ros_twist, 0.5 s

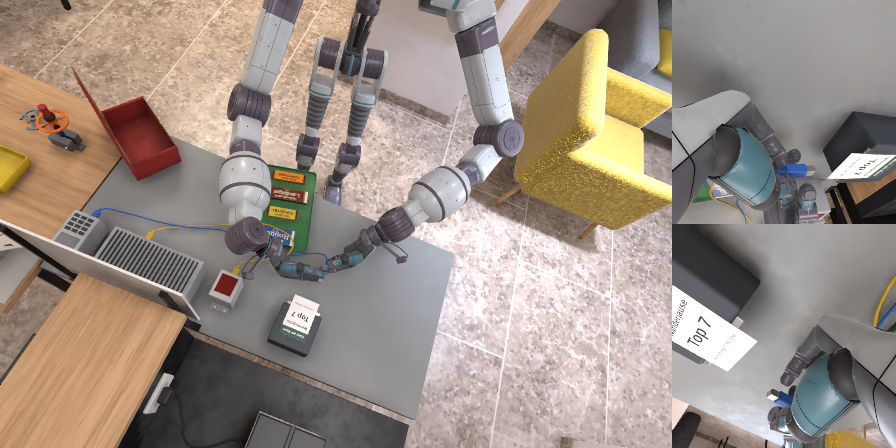R 785 -13 887, 11 99 -6, -9 -5 -99, 16, tips 22 32 153, 23 85 155, 9 54 91. L 761 6 886, 56 -83 0, 8 6 99, 0, tips 21 -42 153, 24 -71 155, 9 -56 78. Base. Camera 1130 -123 1992, -42 12 -90, -11 98 18

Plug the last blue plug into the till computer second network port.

right_twist: {linear: {x: 0.014, y: -0.093, z: 0.042}, angular: {x: 0.00, y: 0.00, z: 0.00}}
right_gripper: {position: 0.016}
right_thumb: {thumb_x: 0.000, thumb_y: 0.000, thumb_z: 0.000}
right_index: {index_x: 0.000, index_y: 0.000, index_z: 0.000}
right_middle: {middle_x: 0.000, middle_y: 0.002, middle_z: 0.001}
left_twist: {linear: {x: 0.000, y: 0.000, z: 0.000}, angular: {x: 0.00, y: 0.00, z: 0.00}}
left_gripper: {position: 0.000}
left_thumb: {thumb_x: 0.000, thumb_y: 0.000, thumb_z: 0.000}
left_index: {index_x: 0.000, index_y: 0.000, index_z: 0.000}
left_middle: {middle_x: 0.000, middle_y: 0.000, middle_z: 0.000}
cmd_vel: {linear: {x: 0.000, y: 0.000}, angular: {z: 0.000}}
